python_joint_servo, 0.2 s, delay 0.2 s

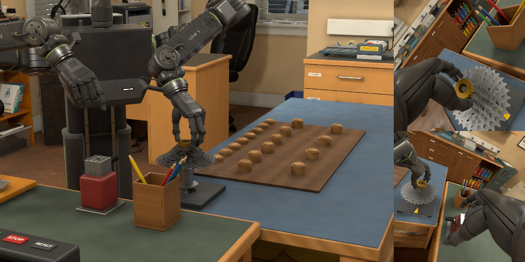R joints 109 56 -93 111 96 -59 40, 510 -134 247, -12 27 -96, 92 39 0, 48, tips 12 -2 105, 12 80 105, 5 37 62, -8 34 55, -18 32 50. L joints 122 20 -126 103 77 -68 107, 556 81 146, -1 -2 -100, -92 -39 2, 48, tips 12 -9 104, 20 -70 106, 5 -70 105, -8 -34 55, -18 -33 50. Torso joints 704. Base. Camera 1916 -417 557, -90 35 -26, 36 93 -1
right.servo_j([1.895, 0.982, -1.616, 1.932, 1.673, -1.027, 0.696])
right.gripper.move(0.048)
right.move_thumb(0.012, -0.002, 0.105)
right.move_index(0.012, 0.080, 0.105)
right.move_middle(0.005, 0.037, 0.062)
right.move_ring(-0.008, 0.034, 0.055)
right.move_little(-0.018, 0.032, 0.050)
left.servo_j([2.127, 0.343, -2.199, 1.791, 1.352, -1.179, 1.871])
left.gripper.move(0.048)
left.move_thumb(0.012, -0.009, 0.104)
left.move_index(0.020, -0.070, 0.106)
left.move_middle(0.005, -0.070, 0.105)
left.move_ring(-0.008, -0.034, 0.055)
left.move_little(-0.018, -0.033, 0.050)
torso.move(0.704)
base.move(0.000, 0.000, 0.000)

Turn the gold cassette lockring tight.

right.servo_j([1.897, 0.981, -1.616, 1.932, 1.673, -1.028, 0.698])
right.move_little(-0.017, 0.033, 0.049)
left.servo_j([2.142, 0.110, -2.279, 1.554, 1.677, -1.419, 2.267])
left.move_thumb(0.013, -0.009, 0.104)
